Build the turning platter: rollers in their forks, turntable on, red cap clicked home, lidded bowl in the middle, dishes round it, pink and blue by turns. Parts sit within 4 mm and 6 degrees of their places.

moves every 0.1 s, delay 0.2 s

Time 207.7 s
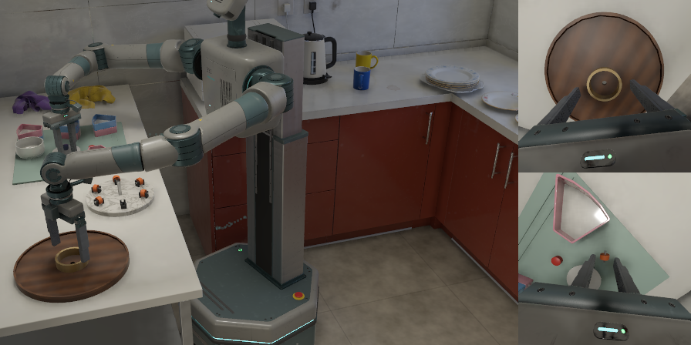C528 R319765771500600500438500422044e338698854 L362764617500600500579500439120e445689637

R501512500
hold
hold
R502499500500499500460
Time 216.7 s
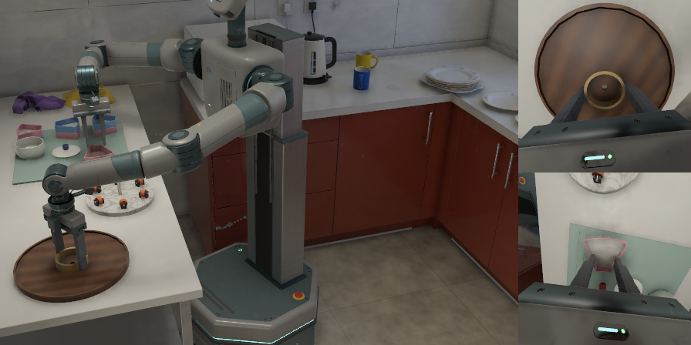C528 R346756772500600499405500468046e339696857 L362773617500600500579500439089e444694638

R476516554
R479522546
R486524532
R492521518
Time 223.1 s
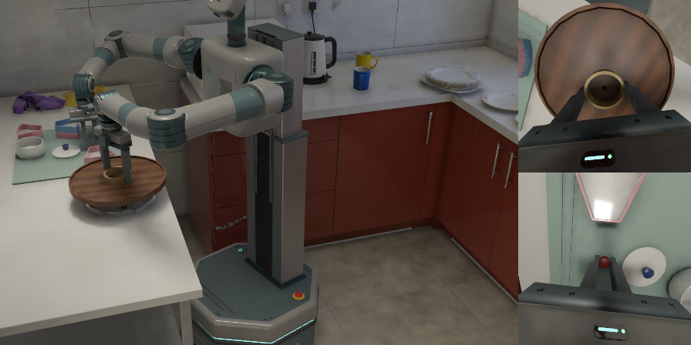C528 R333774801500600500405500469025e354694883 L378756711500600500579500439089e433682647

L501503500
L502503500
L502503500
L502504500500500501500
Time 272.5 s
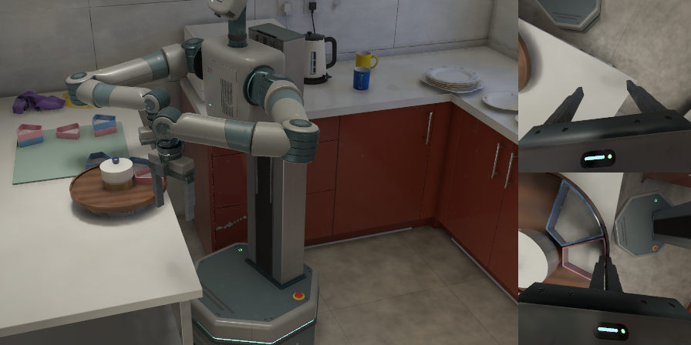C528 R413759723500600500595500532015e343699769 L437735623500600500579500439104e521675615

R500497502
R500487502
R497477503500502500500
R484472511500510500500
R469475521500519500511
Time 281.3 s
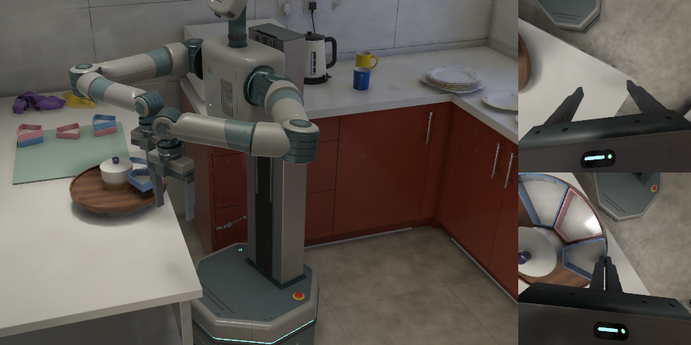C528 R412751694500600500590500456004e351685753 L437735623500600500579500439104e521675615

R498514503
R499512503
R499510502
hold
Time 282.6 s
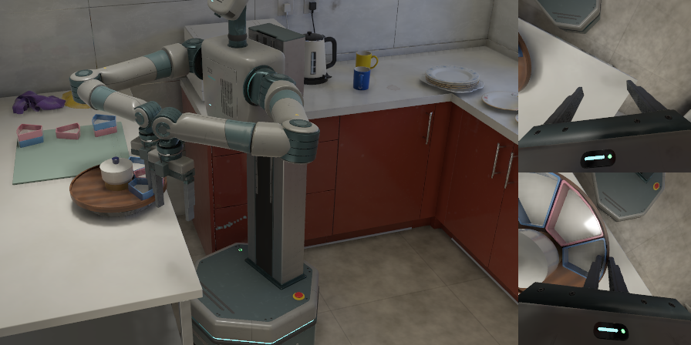C528 R411759695500600500590500456017e351691754 L437735623500600500579500439104e521675615

R500478502
R495465509500504500500
R486456522500512500500
R476456536500520500511
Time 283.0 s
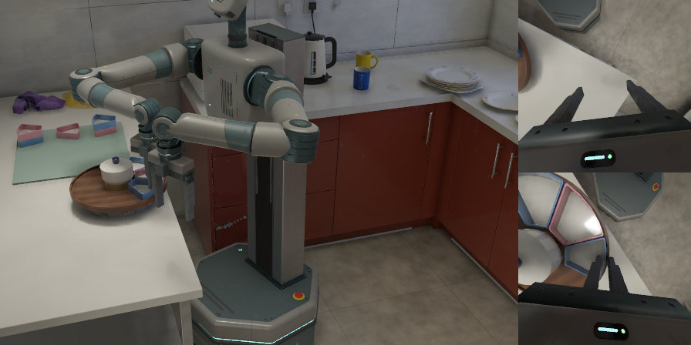C528 R411757695500600500590500456017e351689754 L437735623500600500579500439104e521675615

R469460546500525500500
R465471553500527500500
R463482556500527500500
R462492558501528500500e473493568
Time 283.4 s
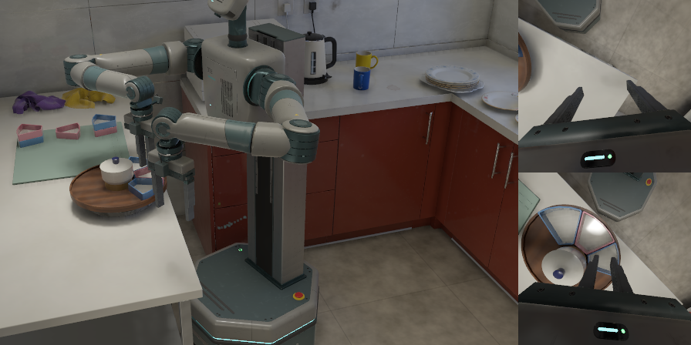C528 R403741706500600500577500436028e344680764 L437735623500600500579500439104e521675615

R461496559501528500500
R461500560501528500500
R461503560501528500500
R461505560501528500500
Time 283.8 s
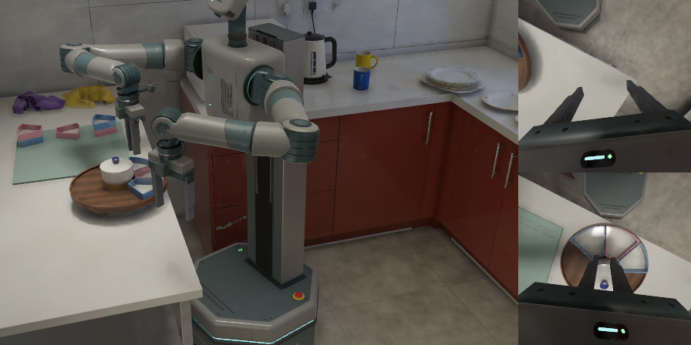C528 R391738723500600499555499417028e335677787 L437735623500600500579500439104e521675615

R461507559501527500500
R461508559500527500500e501505581
R461509558500527500500
R461509558500528500500
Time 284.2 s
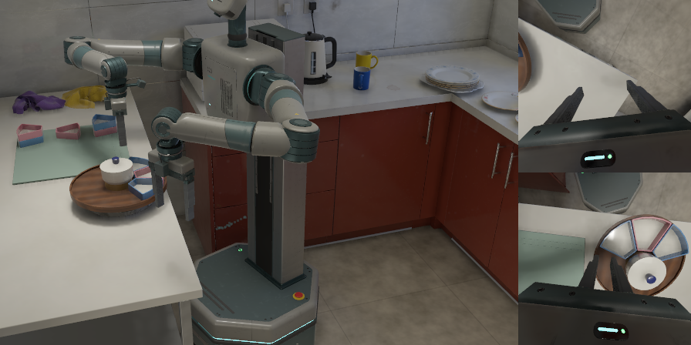C528 R376740746500600500521500402028e331679814 L437735623500600500579500439104e521675615

R461510559501528500500
R462510559501528500500
R462509559501528501500
R462509558501528501500
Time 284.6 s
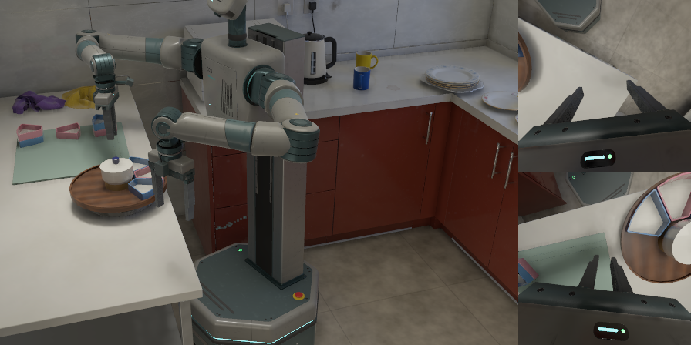C528 R364743763501600499492499400028e334682843 L437735623500600500579500439104e521675615

R461509558501528501500
R461509558501528500500
R461509558500527500500
R461509558500527501500
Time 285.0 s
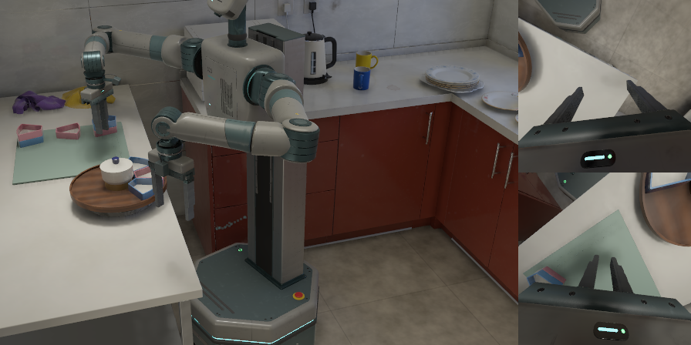C528 R349747786501600500456500410028e343684868 L437735623500600500579500439104e521675615

R462509558500527501500
R462508558501528501500
R462509558501528501500
R461509558501528501500
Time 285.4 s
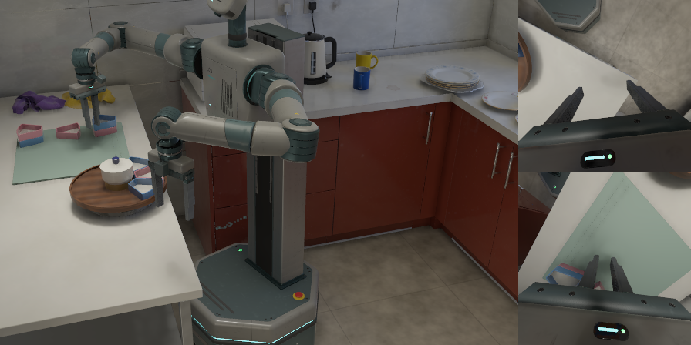C528 R335750805501600499429500429028e356685886 L437735623500600500579500439104e521675615

R461509558501528501500
R463512555500527501500
R467518550500525501500
R475523539500520501500
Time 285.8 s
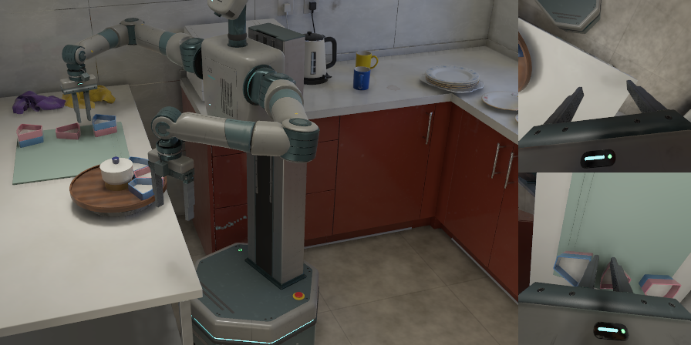C528 R323753823501600500412500453028e366685896 L437735623500600500579500439104e521675615

R484525525
R493520512
hold
hold
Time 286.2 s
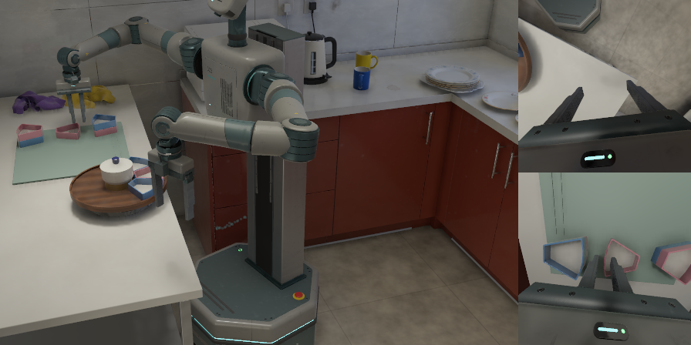C528 R313762838500600500403500477028e370684900 L437735624500600500579500439104e521675615

hold
R501499500
hold
hold
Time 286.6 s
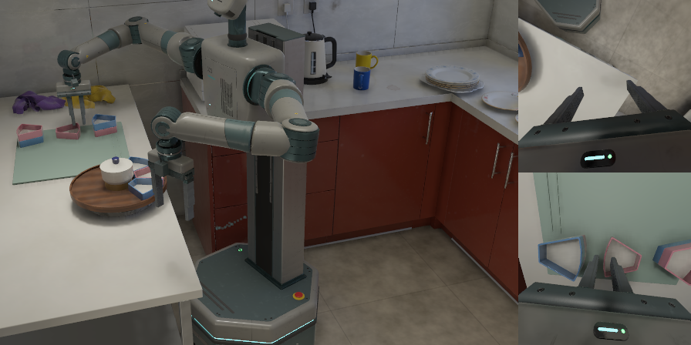C528 R312764838500600500403500477028e370684900 L437735623500600500579500439104e521675615

hold
hold
R502499499
R502499498
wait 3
R502508501
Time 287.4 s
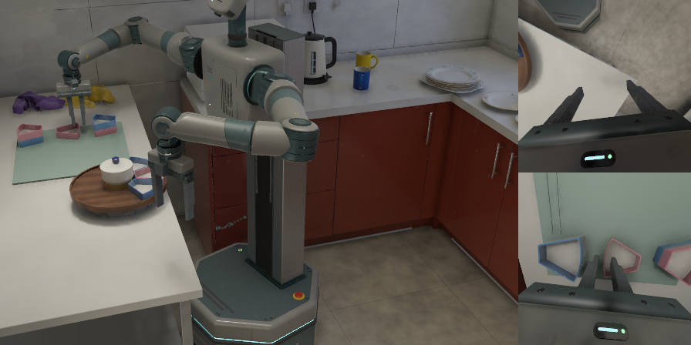C528 R313764838500600500403500477028e370685900 L437735623500600500579500439104e521675615

R502517501500501499500
R502521501
R501518500
R501512500
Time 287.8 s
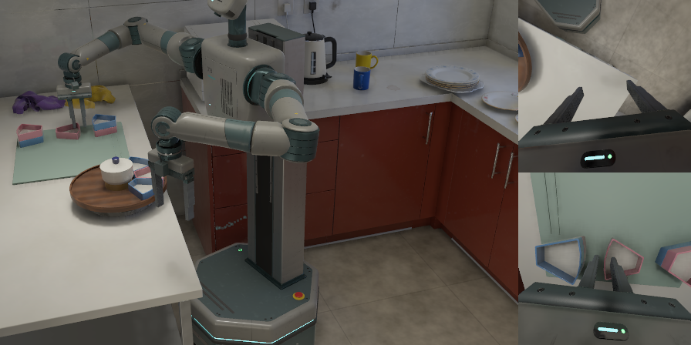C528 R313766838500600500403500477028e370685900 L437735623500600500579500439104e521675615

hold
hold
R500499500500500501472
hold
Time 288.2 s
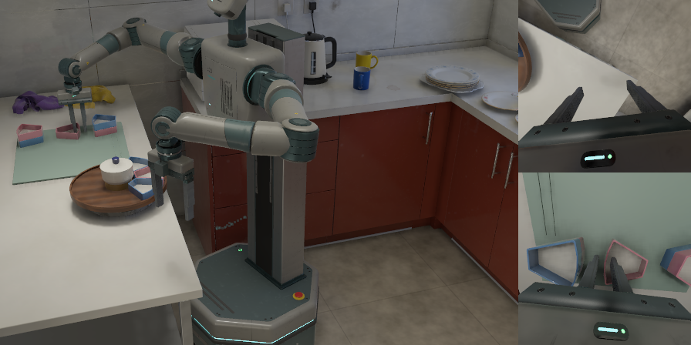C528 R313772838501600500402501478028e369685899 L437735623500600500579500439104e521675615

hold
hold
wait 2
R504488495500498500500
R508478488500495500500
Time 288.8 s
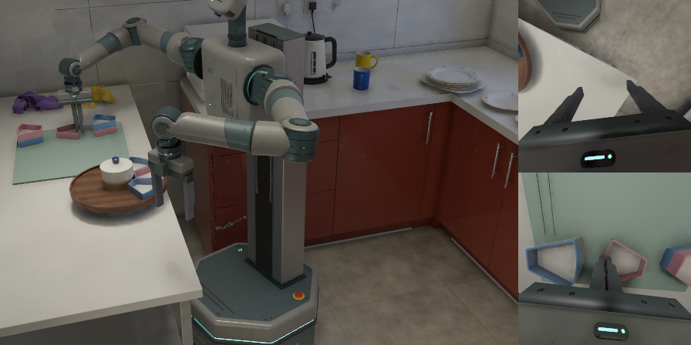C528 R313772838500600500402500478004e369685899 L437735623500600500579500439104e521675615

R517472473500486500500
R525473460500478500500
R531477450500472500500
R533480446500471500500
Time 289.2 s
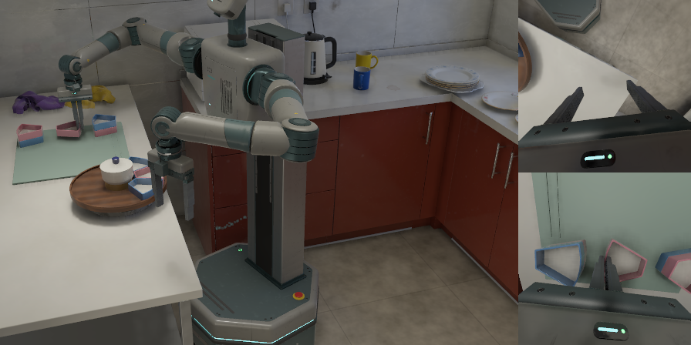C528 R315767834500600500404500472004e369685899 L437735624500600500579500439104e521675615

R534482445500470500500
R534483445500470500500
R534483445500470500500
R534483445499470500500e468501462
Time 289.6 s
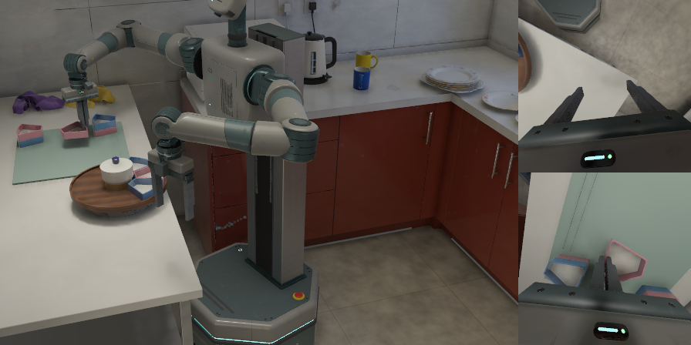C528 R325760816500600501419500442004e362686893 L437735623500600500579500439104e521675615

R534484445499470499500e468502458
R534485444499470499500e467501454
R535487444500470499500e466503447
R534489444500470500500e467502442
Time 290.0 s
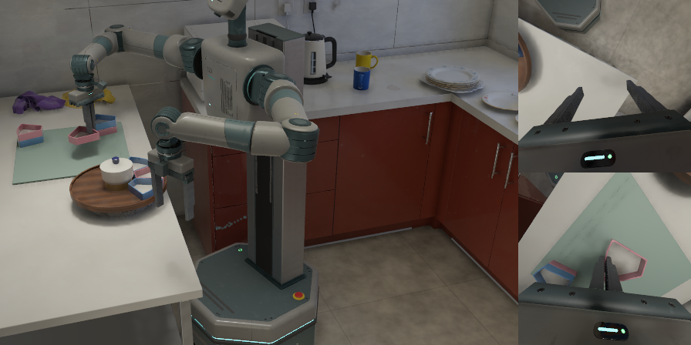C528 R337754797500600500445500417004e352688881 L437735623500600500579500439104e521675615

R534490444500470500500e469502438
R535490444499470500500e473501434
R535490444499470500500e476500431 Le498500500
R535490444499471500500e479500430
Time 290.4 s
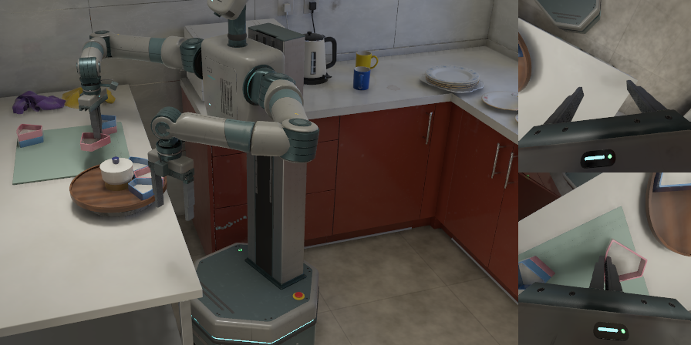C528 R348751778500600501478501402004e340688862 L437735623500600500579500439104e521675615

R533493447499472500500e483501433
R530494451499475499500e488500438
R523501464499481499500
R516505476499489500500
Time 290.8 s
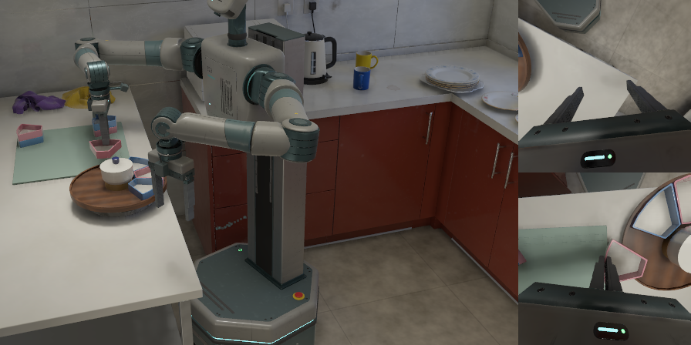C528 R360748758500600501513501401004e333688838 L437735623500600500579500439104e521675615

R508506489499495500500
R504503496
hold
hold
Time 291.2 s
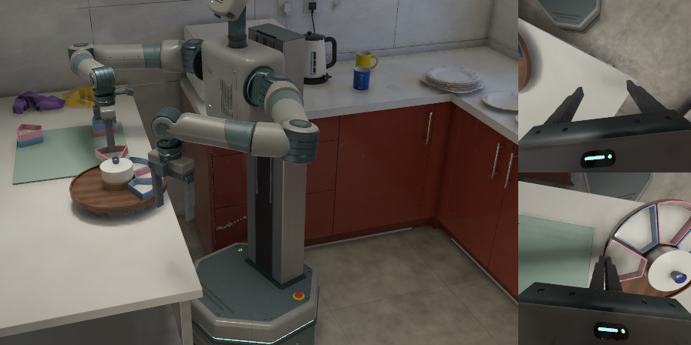C528 R366749748500600500530500405004e331689824 L437735623500600500579500439104e521676615

R500499501
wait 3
R500499502
hold
R500499502
hold
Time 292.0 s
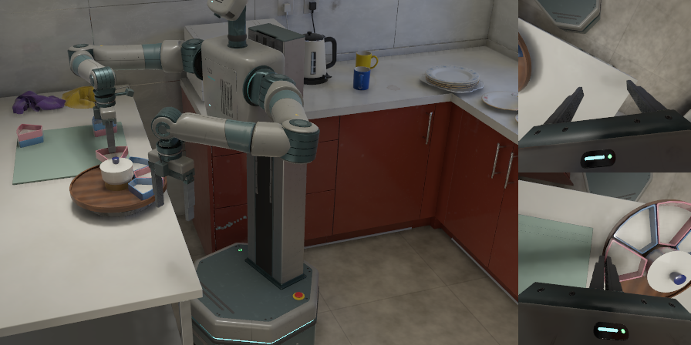C528 R366749748500600500530500405004e331690824 L437735623500600500579500439104e521676615

hold
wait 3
R500504501
R500509501
R500514500
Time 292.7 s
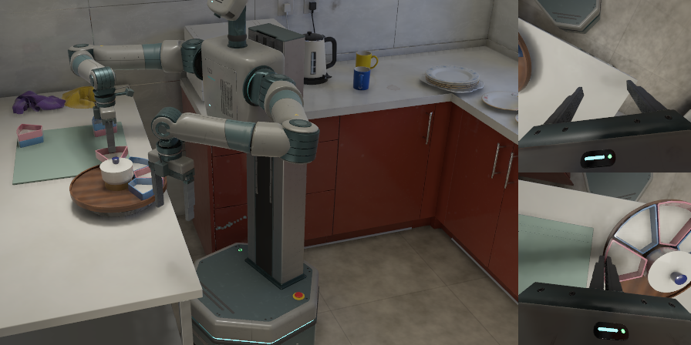C528 R366750748500600500530500405004e331690825 L437735623500600500579500439104e521676615

R501515500
R502515499
R502514499
R502512499
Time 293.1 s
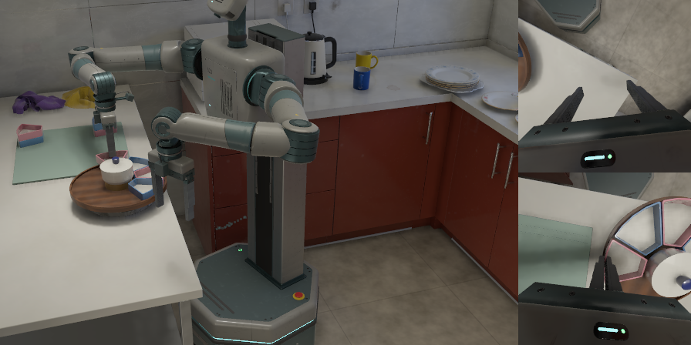C528 R366754748500600500530500405004e331692825 L437735623500600500579500439104e521676615

R501510499
R501506500
hold
hold
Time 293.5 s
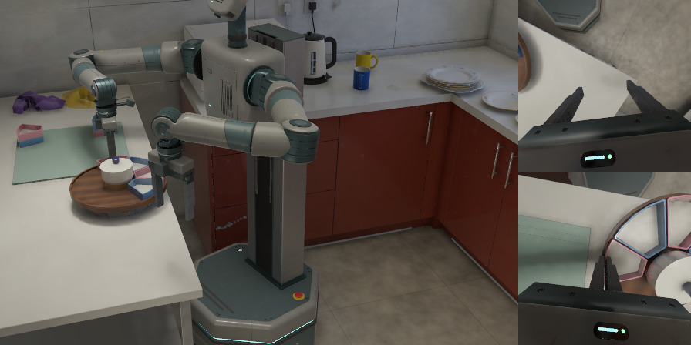C528 R366759747500600500530500405004e331695824 L437735623500600500579500439104e521676615

hold
R500499501500500500513
hold
hold
hold
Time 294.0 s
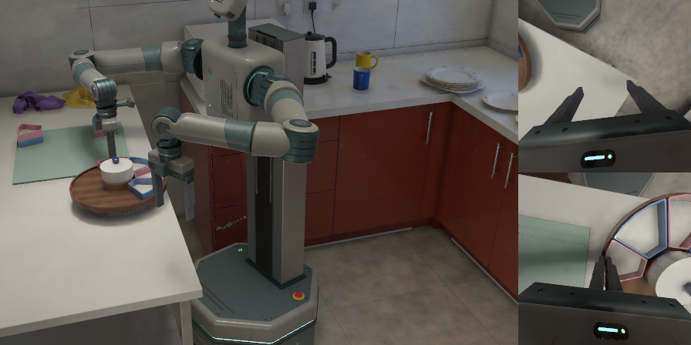C528 R366759747500600500530500405016e331696824 L437735623500600500579500439104e521676615

R500493502
R500480502
R496471512500505500500
R489470530500514500500
R481478548500523500511e508484554
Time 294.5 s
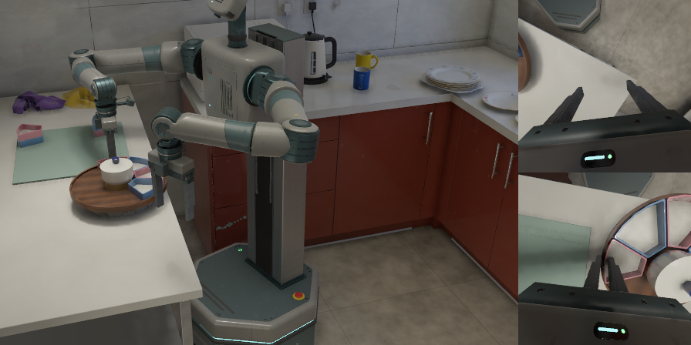C528 R366757747500600500530500405017e331695824 L437735623500600500579500439104e521676615

R476487559500528500500
R475494563500531500500
R475497563500532500500
R474497563501532500500
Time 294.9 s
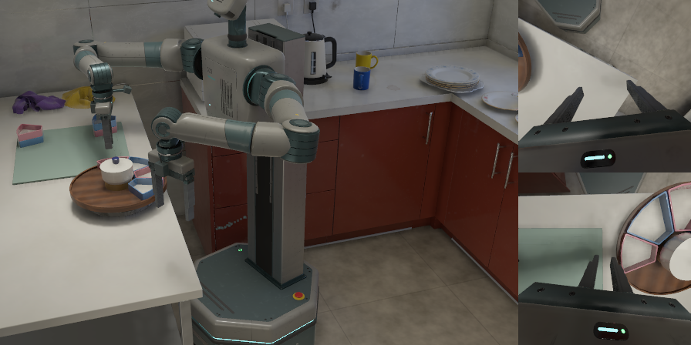C528 R361749760500600500509500400028e333689840 L437735623500600500579500439104e521675615

R474497563501532500500
R474498563501532500500
R475499563501532500500
R475501563500532500500
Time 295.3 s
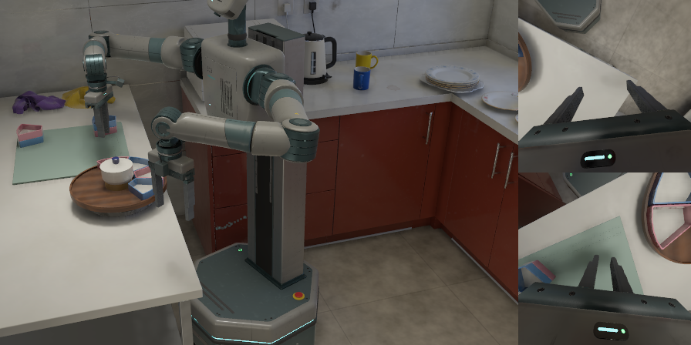C528 R351748781500600500471500404028e342688866 L437735623500600500579500439104e521675615

R475503563500533500500
R474504562500533501500
R475505562501532501500
R475505562501532501500
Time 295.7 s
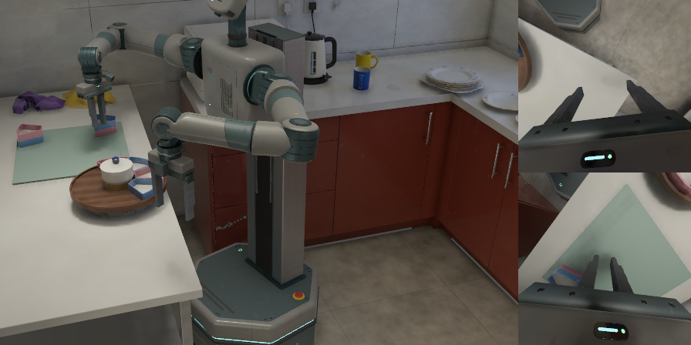C528 R342748803501600499437500423028e357686887 L437735623500600500579500439104e521675615

R474505563501532500500
R475507561501532500500e533496527
R476509558500530500500e528498521
R481512547500524501500
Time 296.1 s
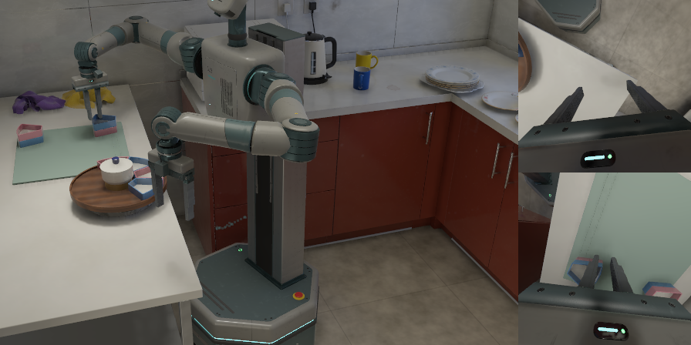C528 R333751824500600500412500452028e371683901 L437735623500600500579500439104e521675615

R487514532500516501500
R494513518501509501500
R498508508
hold
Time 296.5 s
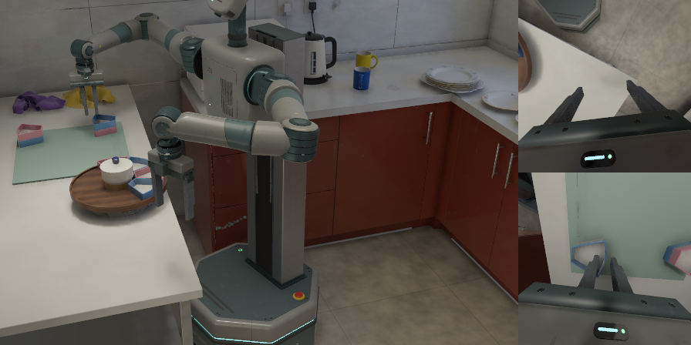C528 R326755841501600499402500481028e380682907 L437735624500600500579500439104e521675615

hold
hold
hold
hold
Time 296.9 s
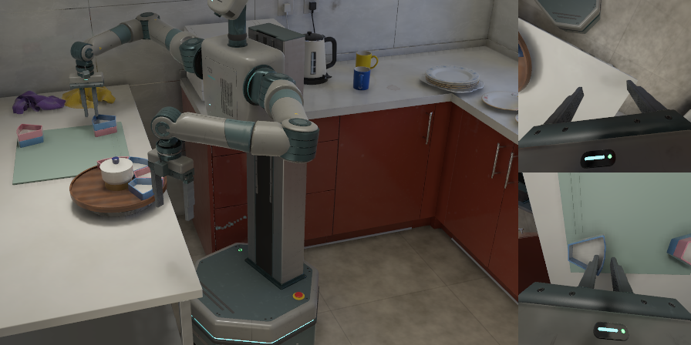C528 R325757843500600500401500484028e381682908 L437735623500600500579500439104e521675615

R501499499
R502499498
hold
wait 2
R501508500
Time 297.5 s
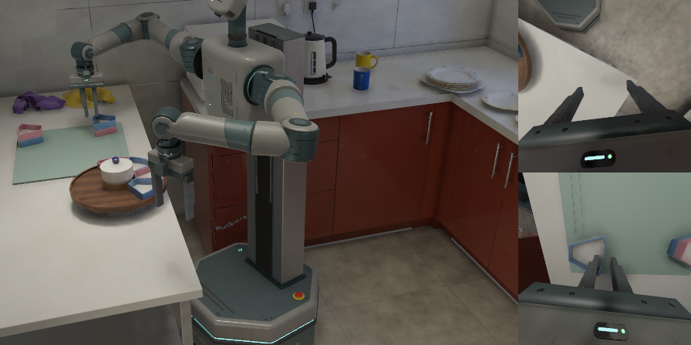C528 R325757843500600500401500484028e380682907 L437735623500600500579500439104e521675615

R501517500
R501522500
R501519500
R501512500
hold
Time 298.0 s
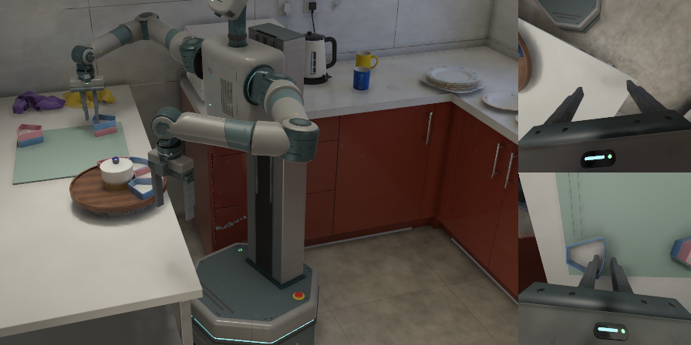C528 R325762843500600500401500484028e380682907 L437735623500600500579500439104e521675615

hold
R501499500500499500472
hold
hold
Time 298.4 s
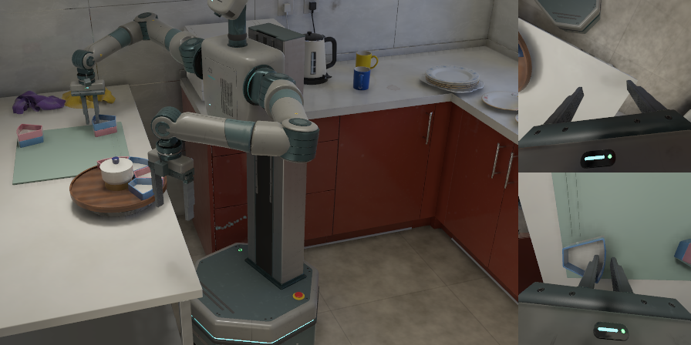C528 R325765843500600500401500484028e379682907 L437735623500600500579500439104e521675615

hold
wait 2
R502488493500501500500
R504477483500503500500
R507473464500506500500
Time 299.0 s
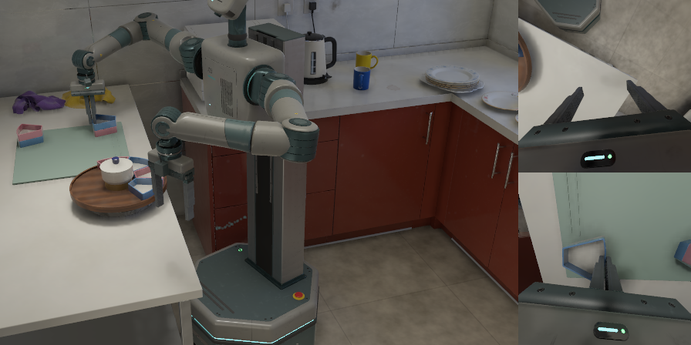C528 R325765843500600500401500483004e379682907 L437735623500600500579500439104e521675615

R509476447500508500500
R511481435500510500500
R512484431500511500500
R512486430500511500500
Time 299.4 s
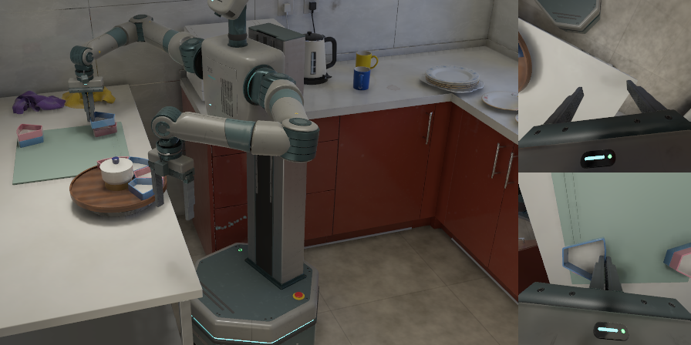C528 R327757830500600500400500491004e374683903 L437735624500600500579500439104e521675615

R512486431500511500500e453506452
R512487431499511500500e454504446
R512487430499511500500e456502442
R512489430499511500500e459503440
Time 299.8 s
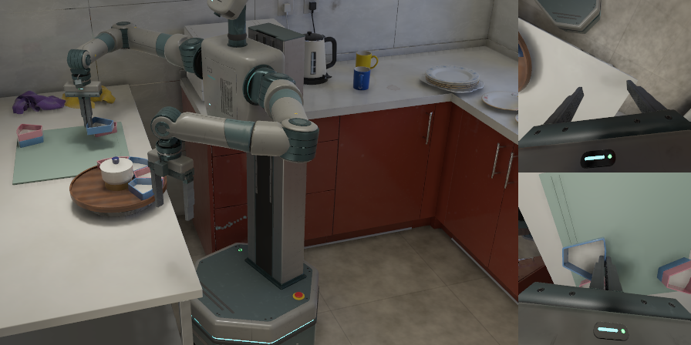C528 R331752806500600501400500504004e358686889 L437735623500600500579500439104e521675615

R512490430500511500500e461502436
R512492430500511500500
R512493430500511500500
R512494429499511500500
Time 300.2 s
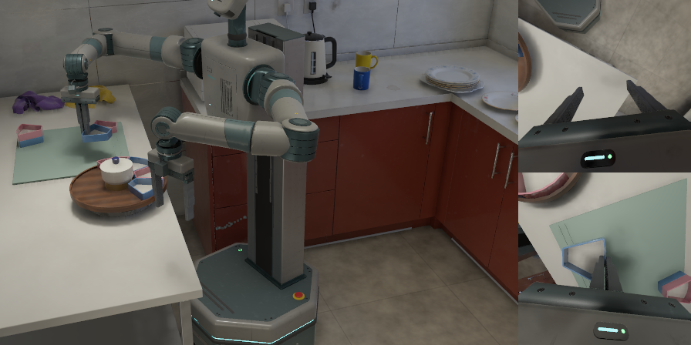C528 R335749782500600500401500517004e344687869 L437735623500600500579500439104e521675615

R512495430499511500500
R512495430499511500500
R512495430499511500500e487498427
R512496432499511500500
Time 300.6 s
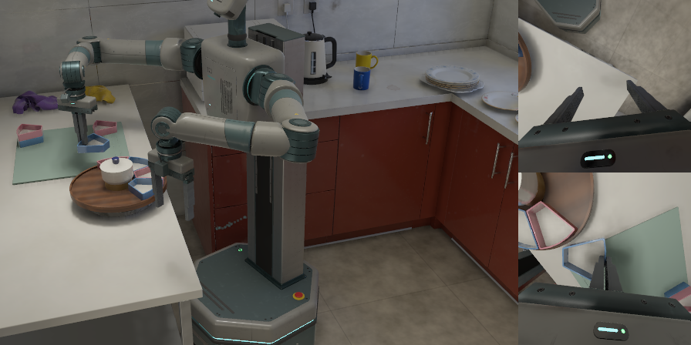C528 R338748757500600501405500530004e334688844 L437735623500600500579500439104e521675615

R511499438500510500500
R509504452500507500500
R506508468499504500500
R504508485
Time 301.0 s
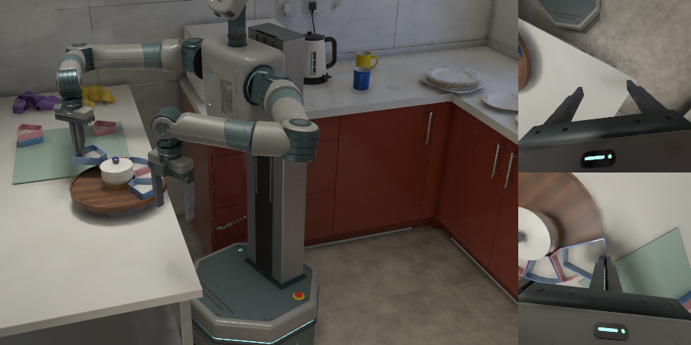C528 R342747734500600501409500542004e331688820 L437735623500600500579500439104e521675615

hold
hold
R500499501
hold
